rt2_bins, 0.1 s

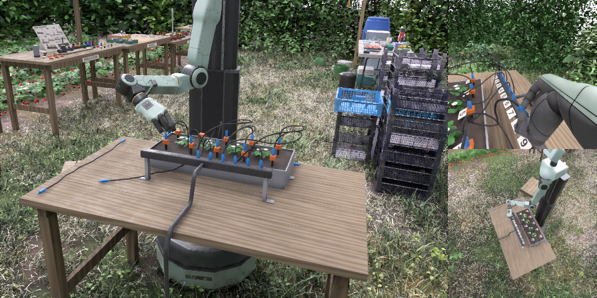R 450 -82 975, -17 49 -85, 81 57 17, 0, tips 22 42 128, 25 66 130, 8 54 76, -13 51 67. Base. Camera 1880 298 1507, -92 -11 -38, -13 99 3

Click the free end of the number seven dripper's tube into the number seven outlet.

0 137 134 125 140 140 124 254 128 128 128 128 128 128 128 128 128 128 128 128 128 128 128
